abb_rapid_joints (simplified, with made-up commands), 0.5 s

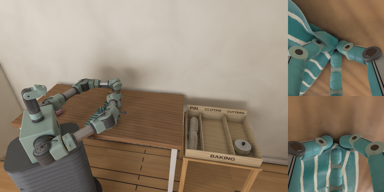R joints 98 -7 -100 67 -105 98 17, 500 124 867, -6 4 -100, -90 -43 3, 13, tips 0 -14 146, 13 8 146, -12 7 147. L joints 93 39 -92 67 -126 116 30, 592 329 868, -7 2 -100, 76 65 -4, 9, tips 0 10 147, 12 -7 147, -11 -6 147. Torso joints 266. Base. Camera 272 -1027 1880, 33 76 -55, 91 -41 -2
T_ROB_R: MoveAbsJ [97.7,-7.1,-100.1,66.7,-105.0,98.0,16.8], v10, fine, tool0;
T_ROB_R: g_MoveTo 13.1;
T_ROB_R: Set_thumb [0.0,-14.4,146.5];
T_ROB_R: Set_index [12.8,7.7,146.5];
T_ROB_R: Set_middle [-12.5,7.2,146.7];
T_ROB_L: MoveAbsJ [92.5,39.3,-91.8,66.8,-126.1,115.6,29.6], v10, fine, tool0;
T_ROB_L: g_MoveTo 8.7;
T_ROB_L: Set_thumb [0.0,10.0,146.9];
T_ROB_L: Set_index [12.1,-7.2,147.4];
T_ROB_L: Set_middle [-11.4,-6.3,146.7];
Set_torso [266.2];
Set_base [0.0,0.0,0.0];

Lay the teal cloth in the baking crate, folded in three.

T_ROB_R: MoveAbsJ [97.6,-7.4,-100.1,66.8,-105.0,98.0,17.2], v10, fine, tool0;
T_ROB_R: g_MoveTo 0.0;
T_ROB_R: Set_thumb [0.0,-5.3,146.2];
T_ROB_R: Set_index [5.2,2.8,146.3];
T_ROB_R: Set_middle [-4.2,2.2,146.7];
T_ROB_L: MoveAbsJ [92.4,40.0,-91.7,68.3,-126.1,115.6,30.2], v20, fine, tool0;
T_ROB_L: g_MoveTo 0.0;
T_ROB_L: Set_thumb [0.0,2.3,146.3];
T_ROB_L: Set_index [7.9,-5.1,146.5];
T_ROB_L: Set_middle [-2.6,-1.4,146.3];
Set_base [-0.1,0.0,0.0];
